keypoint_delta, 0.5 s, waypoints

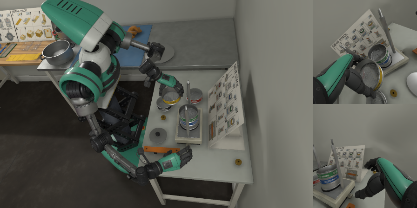R -39 941 485, 37 58 72, 90 -42 -12, 84, tips 15 -3 124, 21 96 125, 4 96 125, -12 96 121, -27 96 106. L -61 891 802, 0 100 0, -99 0 15, 96, tips 15 13 122, 20 -107 123, 4 -106 125, -12 -101 122, -28 -101 104. Base. Camera 1113, -12 76 64, 99 16 0

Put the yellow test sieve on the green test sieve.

R500500500504498499496502500t500500500m500500500r500500500l500501500 L546506422507500500493500496t500477504i499517505m501508501r500503501l500500500
